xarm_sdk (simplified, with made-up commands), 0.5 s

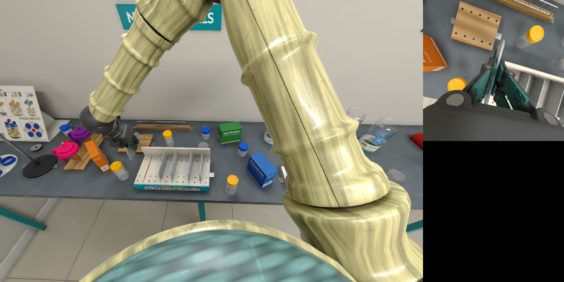R 665 181 165, 39 -11 -92, -29 -96 -1, 3. Base. Camera 127 -21 682, 66 -18 -73, -26 -96 0
arm.set_servo_cartesian([664.7, 181.5, 164.6, -179.3, -23.5, -17.0])
arm.set_gripper_position(23)
base.move(0.0, 0.0, 0.0)

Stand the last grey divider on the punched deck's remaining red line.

arm.set_servo_cartesian([614.7, 153.2, 103.8, -179.8, -23.2, -17.0])
arm.set_gripper_position(0)
base.move(0.2, 0.0, 0.0)
